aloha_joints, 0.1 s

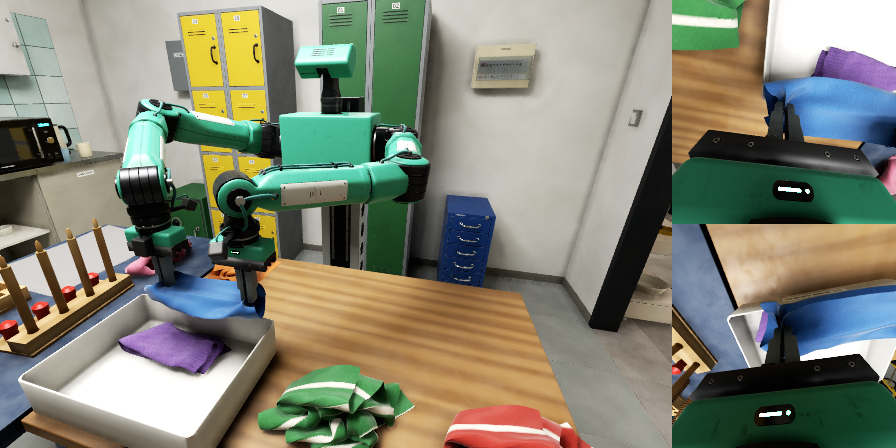R joints 106 23 -119 70 -67 74 -140, 725 -171 149, 0 1 -100, 0 100 1, 3. L joints 88 10 -85 59 86 -93 49, 729 28 150, 0 0 -100, 0 -100 0, 4. Torso joints 594. Base. Camera 1189 341 516, -89 -26 -38, -28 96 0
[1.542, 0.167, -1.490, 1.032, 1.506, -1.619, 0.857, 0.04, 1.857, 0.401, -2.083, 1.223, -1.168, 1.292, -2.442, 0.03, 0.594, 0.000, 0.000, 0.000]

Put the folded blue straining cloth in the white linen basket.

[1.540, 0.072, -1.498, 0.867, 1.493, -1.602, 0.788, 0.05, 1.835, 0.386, -2.105, 1.124, -1.150, 1.294, -2.524, 0.04, 0.595, 0.000, 0.000, 0.000]
